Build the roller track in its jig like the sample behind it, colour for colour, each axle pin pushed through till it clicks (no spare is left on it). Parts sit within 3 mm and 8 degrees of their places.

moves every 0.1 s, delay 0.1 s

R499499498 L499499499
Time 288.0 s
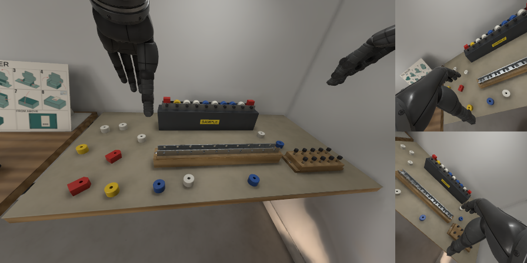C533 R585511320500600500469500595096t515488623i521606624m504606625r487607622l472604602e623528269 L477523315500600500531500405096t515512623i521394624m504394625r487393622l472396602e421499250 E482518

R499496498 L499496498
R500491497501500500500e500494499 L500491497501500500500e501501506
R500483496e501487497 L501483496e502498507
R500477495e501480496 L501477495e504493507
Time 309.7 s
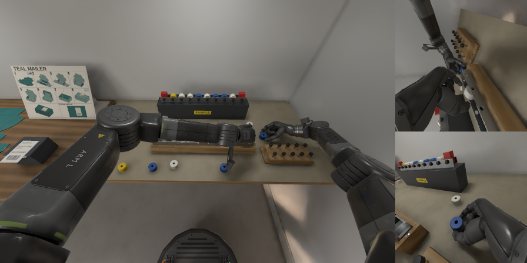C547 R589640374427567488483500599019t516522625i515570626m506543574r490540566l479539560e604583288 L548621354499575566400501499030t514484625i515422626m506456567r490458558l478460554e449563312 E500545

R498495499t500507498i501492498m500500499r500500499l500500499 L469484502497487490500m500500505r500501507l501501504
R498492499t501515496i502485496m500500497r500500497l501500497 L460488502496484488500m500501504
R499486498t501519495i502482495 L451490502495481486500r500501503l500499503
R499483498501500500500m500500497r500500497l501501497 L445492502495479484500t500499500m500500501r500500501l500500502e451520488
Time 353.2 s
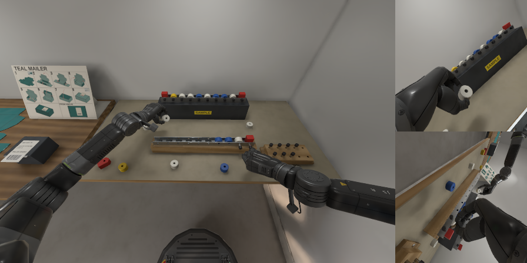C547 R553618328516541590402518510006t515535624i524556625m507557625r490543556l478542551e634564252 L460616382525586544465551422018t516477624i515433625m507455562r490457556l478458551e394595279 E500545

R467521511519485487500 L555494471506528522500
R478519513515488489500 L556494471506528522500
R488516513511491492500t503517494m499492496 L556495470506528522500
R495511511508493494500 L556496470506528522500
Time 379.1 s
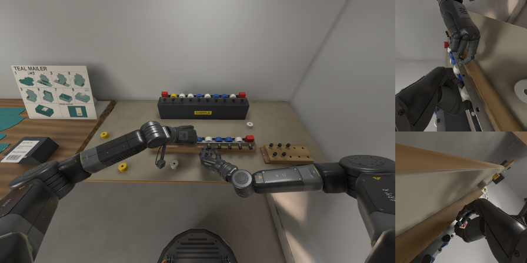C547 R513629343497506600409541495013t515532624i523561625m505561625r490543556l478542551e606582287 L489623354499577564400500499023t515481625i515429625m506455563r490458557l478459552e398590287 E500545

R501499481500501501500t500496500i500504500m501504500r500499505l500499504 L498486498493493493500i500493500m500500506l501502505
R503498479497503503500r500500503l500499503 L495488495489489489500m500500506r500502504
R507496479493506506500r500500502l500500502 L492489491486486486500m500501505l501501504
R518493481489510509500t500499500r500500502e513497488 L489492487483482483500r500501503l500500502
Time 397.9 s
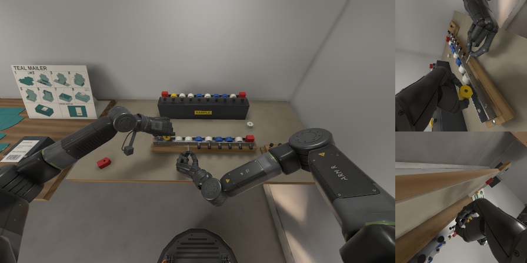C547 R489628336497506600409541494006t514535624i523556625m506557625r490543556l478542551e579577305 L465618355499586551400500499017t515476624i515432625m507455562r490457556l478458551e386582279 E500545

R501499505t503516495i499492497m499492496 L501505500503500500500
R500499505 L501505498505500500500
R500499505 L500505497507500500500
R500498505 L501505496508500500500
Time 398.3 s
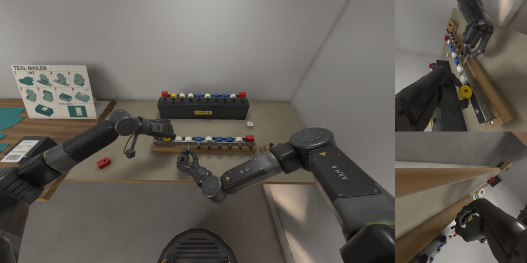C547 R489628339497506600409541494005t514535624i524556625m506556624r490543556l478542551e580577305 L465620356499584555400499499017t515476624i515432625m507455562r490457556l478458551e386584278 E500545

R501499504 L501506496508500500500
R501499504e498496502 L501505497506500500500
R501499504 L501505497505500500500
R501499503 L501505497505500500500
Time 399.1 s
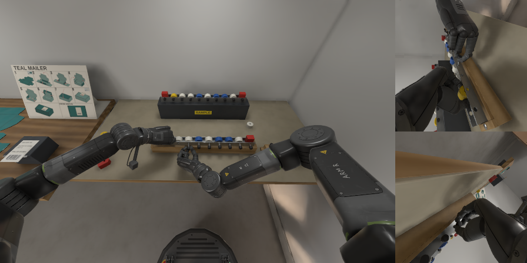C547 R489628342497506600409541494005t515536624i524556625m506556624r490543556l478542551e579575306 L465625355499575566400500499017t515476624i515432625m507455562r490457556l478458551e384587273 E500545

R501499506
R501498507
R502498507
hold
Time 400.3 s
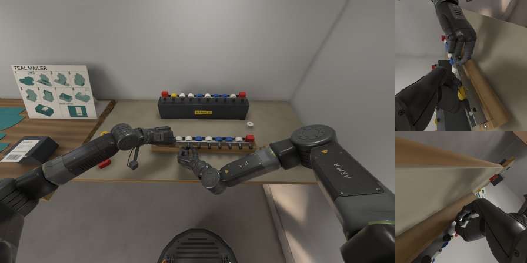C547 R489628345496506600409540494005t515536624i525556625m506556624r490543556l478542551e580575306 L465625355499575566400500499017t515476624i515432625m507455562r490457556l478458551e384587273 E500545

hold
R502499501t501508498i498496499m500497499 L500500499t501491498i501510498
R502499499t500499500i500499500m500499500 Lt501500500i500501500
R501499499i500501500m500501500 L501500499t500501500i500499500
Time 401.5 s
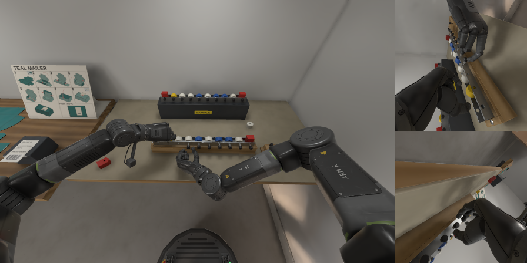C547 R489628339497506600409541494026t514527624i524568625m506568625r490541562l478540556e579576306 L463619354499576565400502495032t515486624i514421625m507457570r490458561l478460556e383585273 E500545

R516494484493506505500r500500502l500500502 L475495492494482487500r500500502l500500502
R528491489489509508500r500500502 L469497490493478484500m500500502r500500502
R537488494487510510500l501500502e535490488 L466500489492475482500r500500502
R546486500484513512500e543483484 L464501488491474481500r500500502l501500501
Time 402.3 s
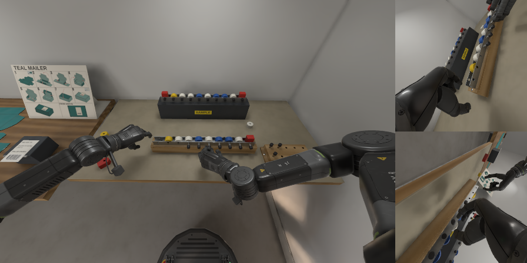C547 R518622335517542589402517511027t515526624i524568625m507568625r490541566l479540559e604568296 L438619346503588547433536435032t515486624i515421626m506457574r490459566l478461559e371583250 E500545

R557487510480516514500e544470460 L463505489491474481500
R557487511480515514500e540470457 L463506489491473480500
R558488512480515514500e533471457 L462507489491473480500
R558489513481516514500 L462508489490473480500
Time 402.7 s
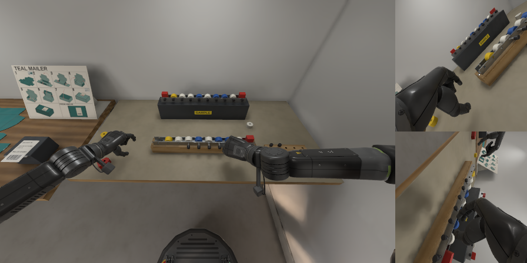C547 R541618339523568569404503529027t515526624i524568625m507568625r490541566l479540559e621557280 L423622341512592538471540413032t515486624i515421626m506457574r490460566l478461560e368581238 E500545

R558490513481516514500 L462508489490473481500
R556492513481515514500 L463509489491474481500
R554494513481514513500 L465509489492475482500
R553496513481515513500 L466509489492476482500
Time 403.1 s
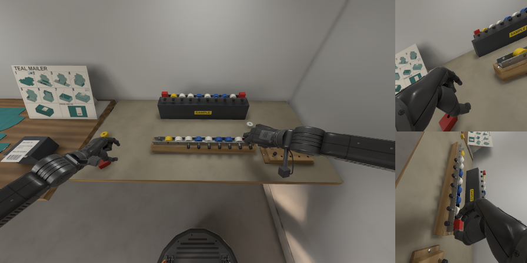C547 R563615343520587545412496548027t515526624i524568625m507568625r490541566l479540559e631548265 L409625337524591533514531406032t515486624i515421626m506457574r490460566l478461560e368581228 E500545

R553498514481515513500 L466510490491476483500
R552501513482514513500 L468511490491477483500
R550505513482513513500 L471511491492479484500
R544510511484512512500 L476511493494482487500
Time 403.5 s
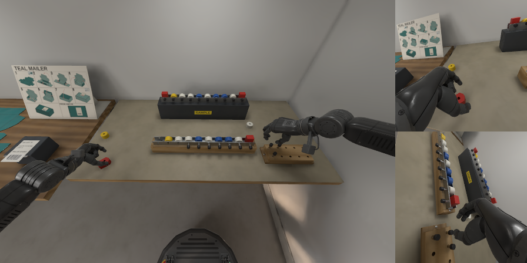C547 R584615347510598519425495565027t515526624i524568625m507568625r490541566l479540559e633545259 L396629333535588533549513414032t515486624i515421626m506457574r490460566l478461560e371586220 E500545

R535514510486510510500 L482511495495485490500
R524516507489508508500 L489509497496490493500
R514517505492507506500
R506513503495505504500
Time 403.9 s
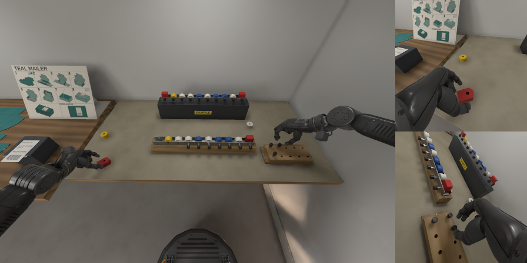C547 R596621350498600500434499575027t514526624i524568625m507568625r490541566l479540559e632548262 L390633331541585534564500423032t515486624i515421626m506457574r490460566l478461560e373590217 E500545

hold
hold
hold
R499505500500499499500t501502500i500497500m500497500 L500505501t501496500i500503500
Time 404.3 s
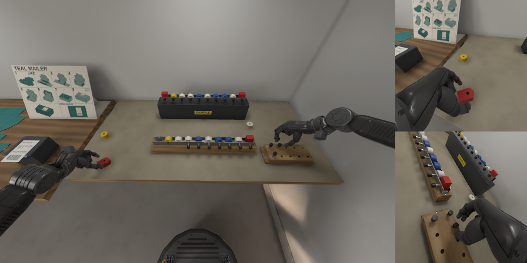C547 R597624351495600497437499578027t514526624i524568625m507568625r490541566l479540559e631549264 L390633331541585534564500424032t515486624i515421626m506457574r490460566l478461560e374590217 E500545

R499511501t501504500i500495500m500496500 L500511501t501495500i500505500
R499513501i500495500m500496500 L500515501t500495500
R499510501t500503500i500495500m500496500 L500514501t500496500i500505500
R500505500t500503500i500495500m500496500 L500510500t500496500i500505500
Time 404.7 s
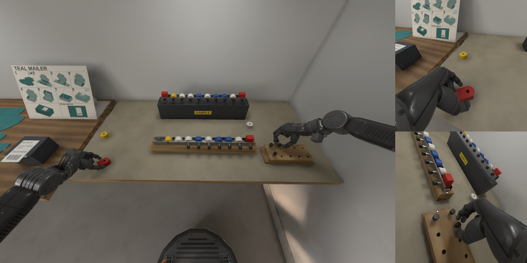C547 R597627351496600497436500577019t515530624i524563625m507564625r490541566l479540559e630550265 L390638331541585534564500423025t515481625i515425626m506457574r490460566l478461560e375592217 E500545

Rt500503500i500495500m500496500 L500505500t500496500i500505500
Rt500503500i500495500m500495500 L500502500t500496500i500506500
Rt500503500m500495500 Lt500496500i500506500
Rt500504500 Lt500495500i500506500
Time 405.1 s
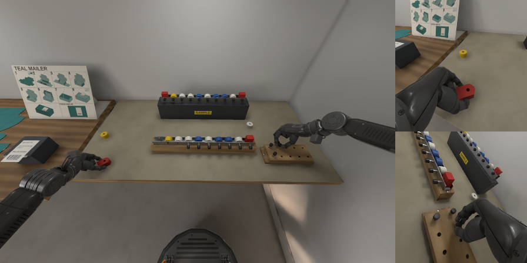C547 R597628351496600497436500577010t515533624i524557626m507559625r490541566l479540559e630551266 L390640331541585534564500423018t515477625i516431626m506457574r490460566l478461560e375593218 E500545

R500499500t500505499i499497499m500499499 L500499500t500496499i500504499
R500496500t501512496i499494497m499496497r500500497l500500498 L500496500t500489498i501511497m500500498r500500498l500499498
R500491500t502518493i498491496m499493496 L500493500t501483495i502517494m500500497r500500497l501500497
R500485501t502516494r500500497l501500497 L500488500t502481495i503518494m500500497r500500497l501499497
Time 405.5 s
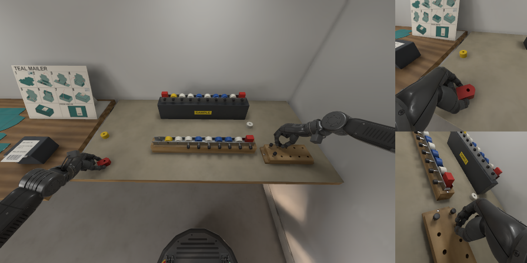C547 R597628351496600497436500577007t515535624i524555625m506558625r490541564l479540558e630551265 L390639331541585534564500423016t515476625i515433626m506457573r490460565l478461559e375593217 E500545

R500480501t501513496i498492498m500492497r500500497 L500484500501501501500t502480494i503519494m500500497r500500497l501499497
R500477500t500509497i499494498m500494497l501501498 L502483501502504504500m500500497r500500497
R499475499t500510497r500500497l500500498 L505483502503509507500m500500497r500500497l500500498
R493474498503497497500m500494498l500500498 L511482504505514511500m500500497r500500497l500500498
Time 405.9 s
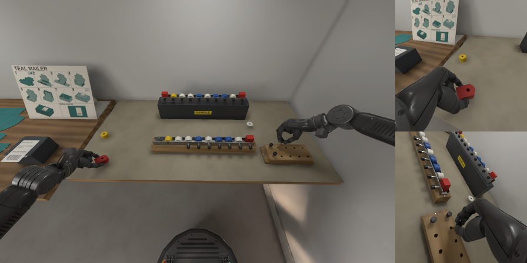C547 R597620351496600497436500577006t515535624i524555625m506558625r490541561l479540555e631549264 L390634331539586534562503421015t515475624i516434625m506456569r490460561l479460555e374591217 E500545

R485473496507494494500r500501497l500500498e504490490 L516479507507518514500
R472476492511491492500e505491488 L523479509508522517500t502481495m500500497r500499497l500499498
R461480488514489491500r500501498l500501498e503493488 L528479511509525519500
R450487485516488489500e502494493 L532481512510526520500m500500497l500499498
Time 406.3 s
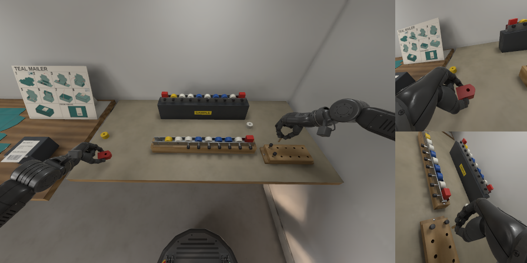C547 R589610349504600508430497571006t515535624i524554625m506558625r490541558l479540553e632546260 L397626334530589533537521410015t515475624i516434625m506456566r490459558l478459552e370584219 E500545

R444491485516487488500 L532482512510526520500
R441496484517486488500r499501499l500501499 L533485512509526520500t502480495m500499498r500499499
R441499485517486488500 L533486513509526520500
R441502485518486488500 L534487513510526520500
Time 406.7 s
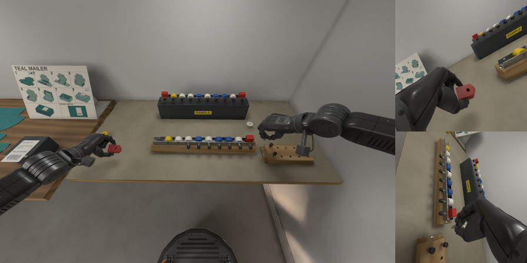C547 R568607343517593532417496556006t515535624i524554625m506558625r490542556l478542551e632543260 L409620339517592536495538408015t515475624i516434625m506456563r490459556l478458551e366575228 E500545

R442502486518486488500 L534487513510526520500m500499500r499498499
R442504486518486488500e480508539 L534489513510526520500
R442506486518486487500e474509546 L535489513510527520500
R442507487518486487500 L535491512509527520500
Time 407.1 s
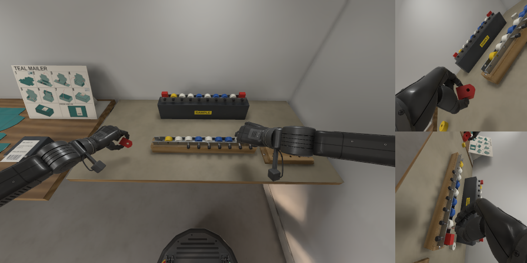C547 R545608338523579556408499539006t515535624i524554625m506558625r490542556l478542551e627545272 L422615344505589545452542423016t515475624i516434625m506455563r490457556l478458551e365572238 E500545

R442508488518486488500 L535491513509527520500
R442510488518486488500 L535493513510527520500
R443511488518486488500e445524547 L535494513510527520500
R443512489518486488500e440522543 L535496512510526520500
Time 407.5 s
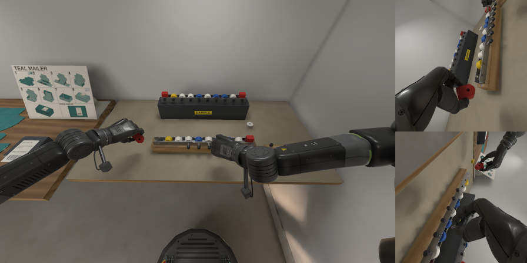C547 R522611334522559578403508521006t515535624i524554625m506558625r490542556l478542551e612553291 L436612350500584555419532451016t515475624i516434625m506455563r490457556l478458551e368575250 E500545

R444513491518486488500e438522536 L534498512510526520500
R444516492518486488500e436523529 L532501510509524519500
R446517494518486488500e437523521 L527505509508522517500
R449519497517487488500t501513495m499493496r500501500e442519515 L519509506507517513500
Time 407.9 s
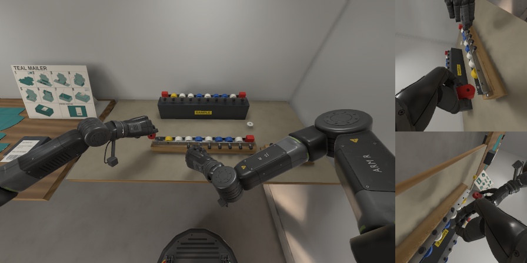C547 R499616331514535593403521507006t515535624i524554625m506558625r490542556l478542551e588561306 L449612355499576565402511485016t515475624i516434625m506455563r490457556l478458551e374579262 E500545

R454520499515488489500t502515495i498494498m499492496e452524507 L512510503505513510500
R461520504513489491500t502517494i498493497m499491495e469529500 L506506500503507506500
R472519507511491492500m500491496e485533494
R483516511509493494500t501516494i498492497e497529491
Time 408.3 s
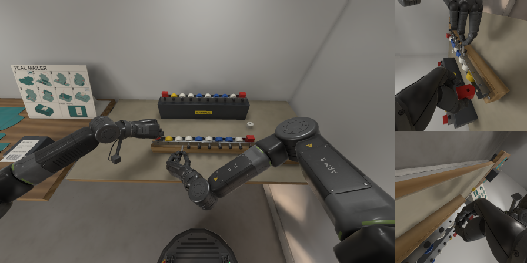C547 R481623332503514599406535498005t516536624i524555625m505557625r490543556l478542551e569571310 L453615356500572569400500501016t515475624i516434625m506455563r490457556l478458551e378580268 E500545

R492513511506495496500e503522492
R498507508503497498500e504511495
R501503503501498499500
R501499500
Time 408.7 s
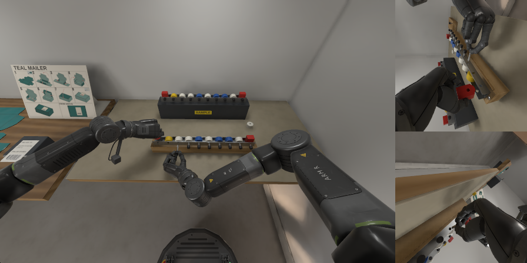C547 R477628336497506600409540495005t516536624i524555625m506557625r490543556l478542551e568580307 L453615356500572569400500501016t515475624i516434625m506455563r490457556l478458551e377581268 E500545

hold
Lt503480494
L501499499
hold
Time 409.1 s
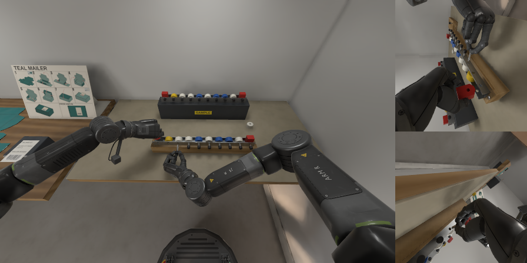C547 R477628336497506600409540494005t516536624i524555625m506557625r490543556l478542551e568580307 L453615356500572569400500501016t516475624i516434625m506455563r490457556l478458551e377580268 E500545

R502498499
hold
R502499499
hold
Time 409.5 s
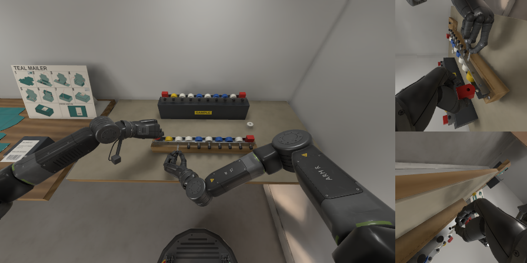C547 R477628336497506600409540494005t516536624i524555625m506557625r490543556l478542551e569580307 L453616356500572569400500500015t516475624i516434625m506455563r490457556l478458551e377581268 E500545

hold
R501499500 L502499498
R501500501 L502501498
R501500503 L502502499500501499500
R500499504t500515494 L502503500
R500499505 L501502501
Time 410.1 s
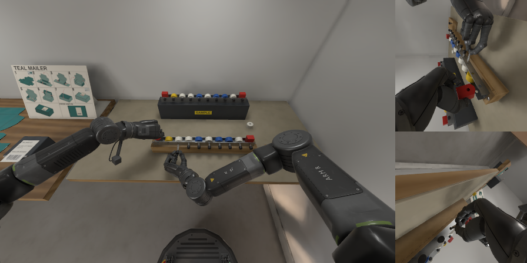C547 R477628337497507600409540494005t516536624i524555625m506557625r490543556l478542551e569580307 L453616356501572569400500501015t516475624i516434625m506455563r490457556l478458551e378581268 E500545

R501499505 L501501501
R501499505 L501501501501500500500
R501498505 L501503499504500500500
R501498505 L501504496507499500500
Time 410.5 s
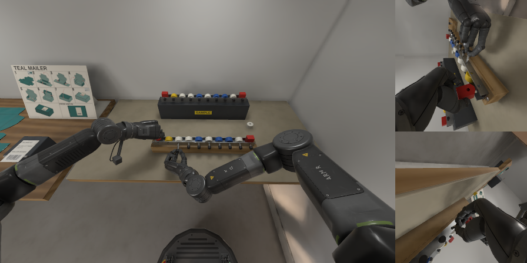C547 R477628339497507600409540494005t516536623i524555625m506557625r490543556l478542551e569580307 L453617357502572570400501501015t516475624i516434625m506455563r490457556l478458551e378581268 E500545

R501499505 L500505495509499500500
R501499504 L501505494510500500500
R501499504 L501505495510500500500
R501499504 L501505495509500500500
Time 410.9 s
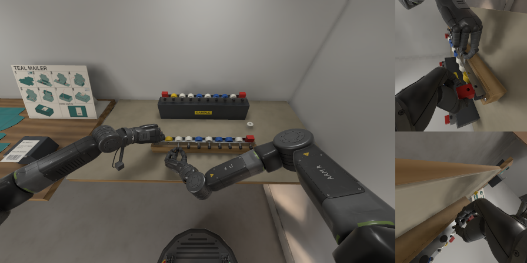C547 R477628341497507600409540494005t516536623i524555625m506557625r490543556l478542551e569579307 L453620356501564577400501501015t516475624i516434625m506455563r490457556l478458551e377583264 E500545

R501499505 L501505496508500500500
R501499505 L501505496506500500500
R502499505 L501505497505500500500
R502499506 L501504498
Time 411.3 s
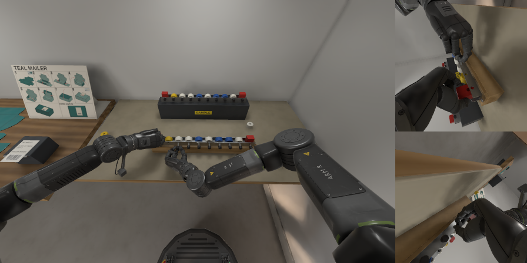C547 R477628343496507600409540494005t516536623i524555625m506557625r490543556l478542551e569579307 L453622355501555583400501501015t516475624i516434625m506455563r490457556l478458551e376586260 E500545

R502499508 L501504499
R501499508 L501503499
hold
L501500499
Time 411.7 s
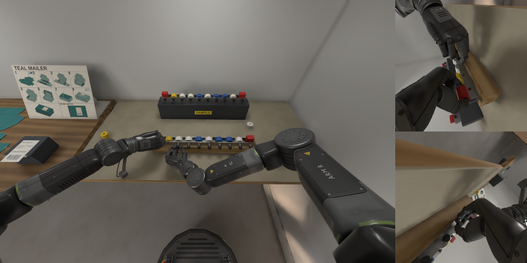C547 R477629345496507600409540494005t516536623i524554625m506557625r490543556l478542551e570579308 L453623355501553585400501501015t516475624i516434625m506455563r490457556l478458551e377587259 E500545

hold
hold
R502498500t500508498i499496499m500495498
R502498498t500501500i500500501m500499500
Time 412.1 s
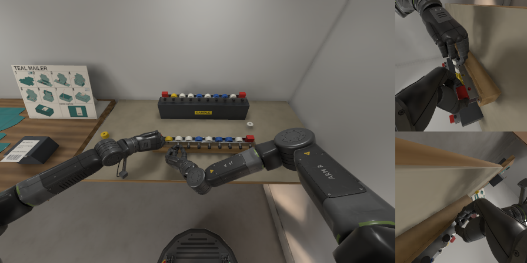C547 R477628345496507600409540494005t516536623i524554625m506557625r490543556l478542551e569579308 L453623355501553585400501501015t515475624i516434625m506455563r490457556l478458551e377587259 E500545

R501499498t500499500i500501500m500501500
R501499498t500499499i500501499m500502499
R501499497t500498499i500502499m500502499
R501499496t500498500i500503500m500502500
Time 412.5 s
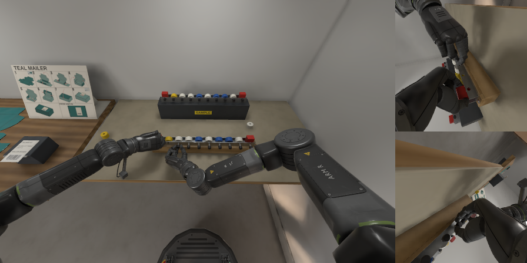C547 R477628344497506600409540494009t516534623i524556625m506559625r490543556l478542551e570579307 L453624354501553585400501501016t516475624i516434625m506455563r490457556l478458551e377587259 E500545

R501499492t500492501i500512500m500508500r500498503l500499503
R501499487t500494501i500510500r500497504e497500500
R500499483m500505500r500498506l501498506
R501498481r500499505l500499503
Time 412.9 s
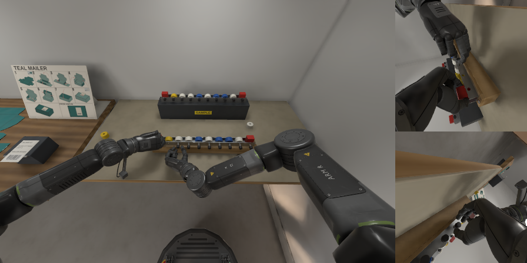C547 R478628342497507600409540494024t515528624i524566625m506566625r490541559l478541553e570579307 L453624354501553585400501501016t516475624i516434625m506455563r490457556l478458551e377587259 E500545

R507497481496502501500r500500504l500500503
R515496482492504503500t500499500l500500502
R526493485488506505500r500500502 Lt501481495
R537492488485507506500r500500502e535490495
